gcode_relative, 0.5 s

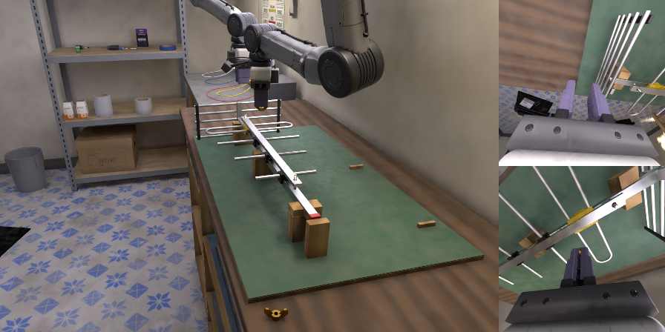R 47 56 181, 1 2 -100, 36 93 2, 2. L 57 298 198, 0 0 -100, -3 -100 0, 24. Base. Camera -277 -950 463, 25 87 -41, 96 -28 0

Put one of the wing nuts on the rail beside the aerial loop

T1 G91 G1 X-21.4 Y67.9 Z-10.1 A-0.7 B0.5 C0.0 S0.4
T2 G91 G1 X-0.1 Y0.0 Z0.3 A0.0 B-0.4 C0.0 S24.0
